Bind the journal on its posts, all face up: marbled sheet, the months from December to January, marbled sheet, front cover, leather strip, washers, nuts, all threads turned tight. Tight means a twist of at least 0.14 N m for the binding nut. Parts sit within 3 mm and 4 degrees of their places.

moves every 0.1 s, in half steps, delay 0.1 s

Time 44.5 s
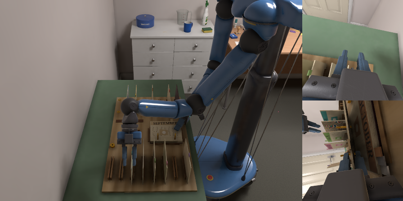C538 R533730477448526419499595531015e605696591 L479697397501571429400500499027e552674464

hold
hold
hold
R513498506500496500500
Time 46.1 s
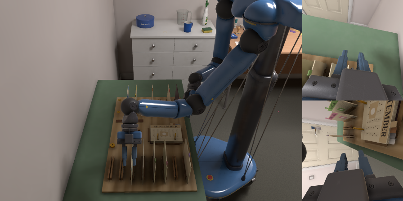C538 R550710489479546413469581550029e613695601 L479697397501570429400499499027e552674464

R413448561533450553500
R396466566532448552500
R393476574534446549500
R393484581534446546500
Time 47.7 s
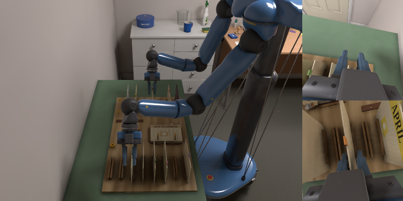C538 R502723548500585447400499499015e579692588 L479697397501571429400500499027e552674464

hold
R502506501
hold
R500492503
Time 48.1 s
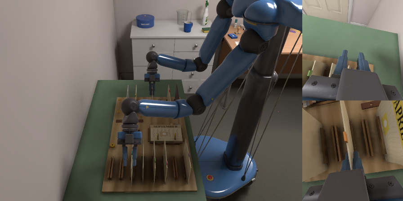C538 R502724548500584446400499499006e579692589 L479697397501571429400499499027e552674464

R500474503
R498444499
R500422497
R501438498
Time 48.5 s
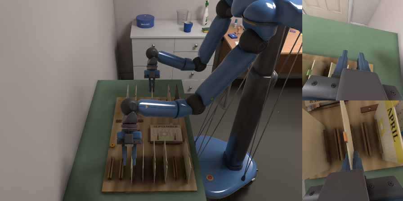C538 R501716549500585447400499499006e578692589 L478697397501570429400500499027e552674464

hold
R500496500500500500500
hold
R500498500
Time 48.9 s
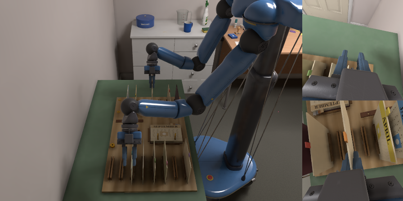C538 R502710549500585447400499499006e575691588 L479697397501571429400500499027e552674464

R506494485495506497500
R511486464490516493500
R521484432483532486500
R533484396472546478500
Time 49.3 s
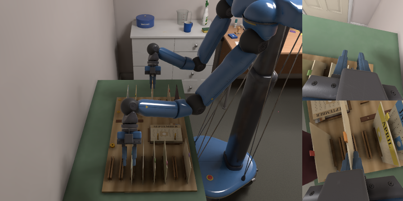C538 R503708543498582443400503508006e576691588 L479697397501570429400500499027e552674464

R539484376466554471500
R543480371466554468500
R546480373464556465500
R551480377462558463500
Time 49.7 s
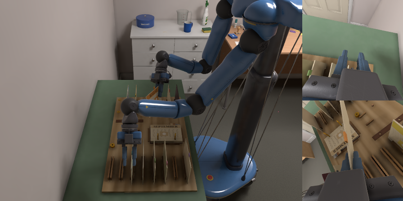C538 R512705516489568428415530542006e586694585 L479697397501571429400500499027e552674464

R553482381462556463500
R555486382462554463500
R556494387462550463500
R555506395461548465500
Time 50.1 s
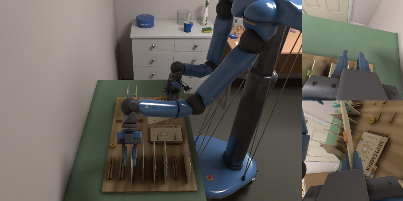C538 R523702489473552419451565558006e597695585 L479697397501570429400500499027e552674464

R547522420459544468500
R533542460458540473500
R521556488459536475500
R515556503467530481500
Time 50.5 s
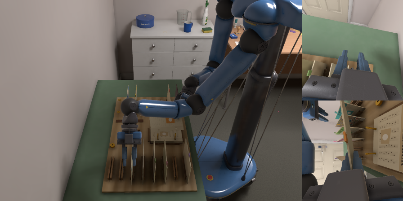C538 R532708475456535417487588545006e603696588 L479698397501571429400500499027e552674464

R509550511475522487500
R503532510486512492500
R502514504
hold
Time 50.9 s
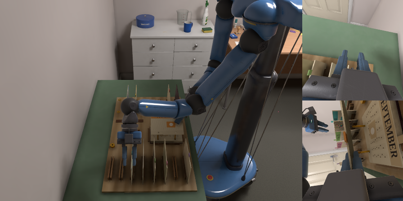C538 R534717477448527419500595531006e606696592 L479697397501571429400500499027e552674464

hold
R497500505
R495500507
R497500505
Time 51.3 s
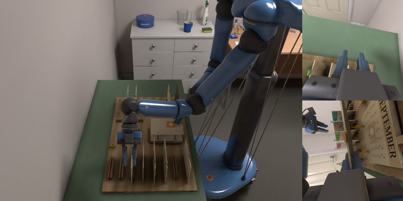C538 R533718478448527419500595532006e606696593 L479697397501571429400500499027e552674464

R499502502
R500506500
R500510500
R500514500
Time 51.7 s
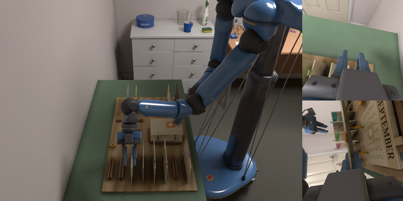C538 R533718478448527419500595531006e606696593 L479697397501571429400500499027e552674464

R500516500
R500524500
R502534501
R502536501
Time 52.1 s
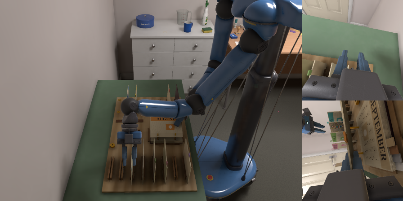C538 R533723478448527419500595531006e606696592 L479697397501571429400500499027e552674464

R500532500
R500520500
hold
hold
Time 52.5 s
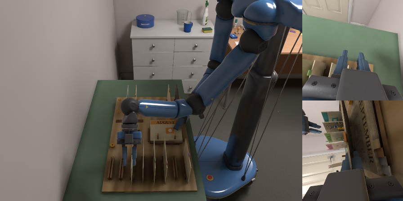C538 R533729478448527419500595531006e605696591 L479697397501571429400500499027e552674464

hold
R500500500500498500510
R500500500500498500509
hold
hold
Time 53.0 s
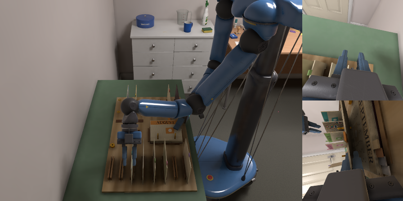C538 R533729478448527419500595531006e605696591 L479697397501570429400500499027e552674464

hold
hold
hold
hold
R513498506497498500500
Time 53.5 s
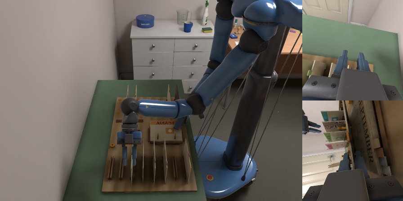C538 R533729478448527419500595532015e605696591 L479697397501571429400500499027e552674464

R528498512500492500500
R542500520500488500500
R549498525500484500500
R544498521500486500500
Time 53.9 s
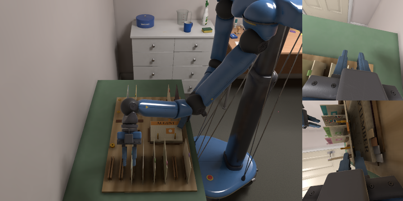C538 R540729481454527415498595531015e608696596 L479697397501571429400500499027e552674464

R534496514499488502514
R526486509503490502500
R519468504508488503500
R527446504519474508500
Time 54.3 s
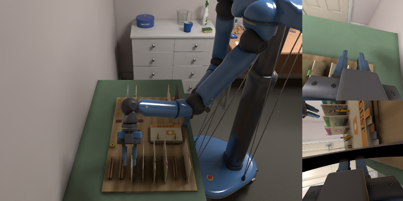C538 R547727484461528412494594532025e612695601 L479697397501571429400500499027e552674464

R535426510530460516500
R527420524539450528500
R511422537541446539500
R481432551538444549500
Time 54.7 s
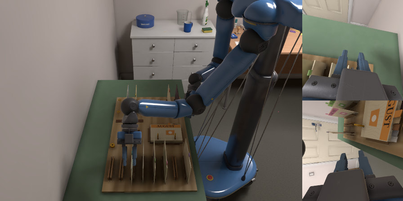C538 R552711488483545412466581548029e613695601 L479697397501570429400499499027e552674464

R453446562537444558500
R440458570536442560500
R437466575537440555500
R432476582538440554500
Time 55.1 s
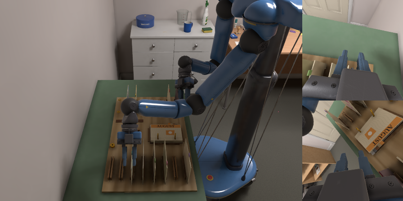C538 R543700502496564423419543540029e606696592 L479697397501571429400500499027e552674464

R427488588537440551500
R437510595537446541500
R453530597532456530500
R474542592520474517500
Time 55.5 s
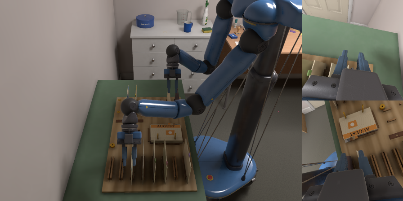C538 R529700522500581442400505507029e591695585 L479698397501571429400500499027e552674464

R490548583
R498554572503500502500
R499560563
R501566554
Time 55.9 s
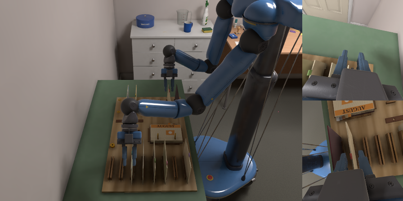C538 R527711540500585447400499499029e595695589 L479697397501571429400500499027e552674464

R499566546500500500491
R498552530
R499534519502500501471
R501518508
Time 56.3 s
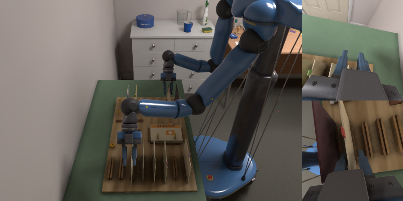C538 R527723548500585447400499499029e602696591 L479697397501571429400500499027e552674464

R500506503
hold
R500498500
R500482493
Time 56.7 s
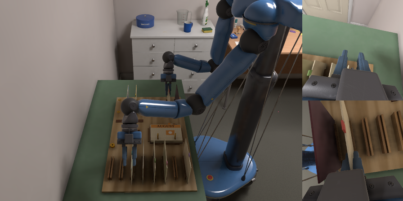C538 R527725549500585447400499499006e603696592 L479697397501571429400500499027e552674464

R500462486
R499440480
R501426474
R501446481
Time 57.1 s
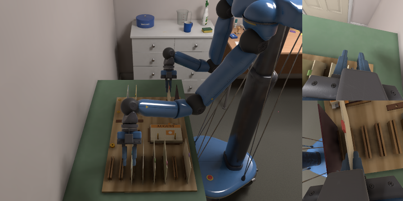C538 R527715546499585447400499499006e600696591 L479697397501570429400500499027e552674464

hold
R500498500
hold
R500498500498502499500
